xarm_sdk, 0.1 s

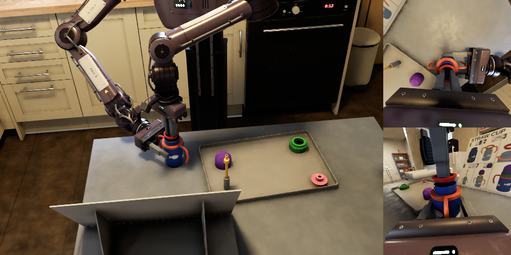R 507 -15 59, 50 86 -9, 87 -50 0, 61. L 507 -13 130, 0 0 -100, -58 -82 0, 13. Base. Camera 1483 274 974, -75 -17 -63, -18 98 -5
right.set_servo_cartesian([506.7, -14.9, 59.2, 179.2, -85.0, 60.9])
right.set_gripper_position(470)
left.set_servo_cartesian([506.6, -13.4, 130.2, -179.9, 0.0, -35.4])
left.set_gripper_position(97)
base.move(0.0, 0.0, 0.0)

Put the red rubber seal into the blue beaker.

right.set_servo_cartesian([506.6, -15.0, 59.3, 178.7, -85.0, 61.4])
right.set_gripper_position(393)
left.set_servo_cartesian([507.1, -13.3, 127.4, -179.9, 0.0, -35.4])
left.set_gripper_position(124)
base.move(-0.1, 0.0, 0.0)
